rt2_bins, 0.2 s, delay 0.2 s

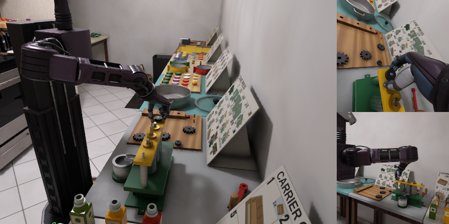R 530 -93 1011, 0 0 -100, 48 88 0, 37, tips 13 15 105, 20 64 105, 5 64 105, -9 34 55, -18 33 50. Base. Camera 862 -798 1408, -35 83 -43, 92 39 2

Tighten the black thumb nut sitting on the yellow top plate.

0 128 128 128 129 129 130 139 128 128 128 128 128 128 128 128 128 128 128 128 128 128 128 128 128 128
